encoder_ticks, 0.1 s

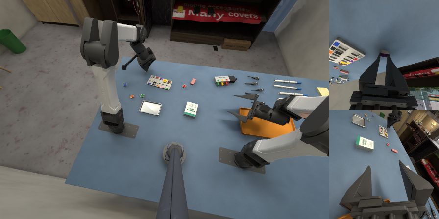R joints -25 -2 145 46 21 39, 272 -211 910, 34 87 -35, 78 -6 62, 75. L joints -1 24 98 45 72 -53, 456 288 819, 22 -30 -93, 81 58 0, 18. Camera -98 16 1426, 45 12 -88, 26 -97 0
1768,2020,3696,2575,2282,2493,75,2037,2321,3168,2556,2869,1441,18

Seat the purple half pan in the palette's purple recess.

1768,2020,3696,2575,2282,2493,75,2042,2317,3168,2557,2875,1457,17
